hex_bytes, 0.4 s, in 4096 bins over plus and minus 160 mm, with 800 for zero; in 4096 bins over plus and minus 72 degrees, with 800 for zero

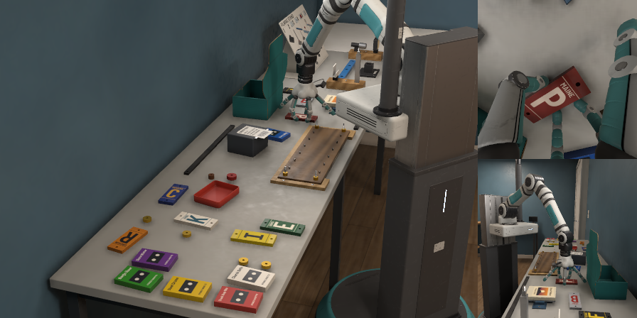R 258 1063 2729, 0 100 0, -35 0 -94, 58, tips 0 -36 147, 113 -36 129, 23 31 147, -22 30 147, -112 -36 129. Base. Camera 1078, 0 42 91, 100 1 0

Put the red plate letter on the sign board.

800800800800800800C198008C87A97B781E8477A27827C385877E7C184981F847800800800
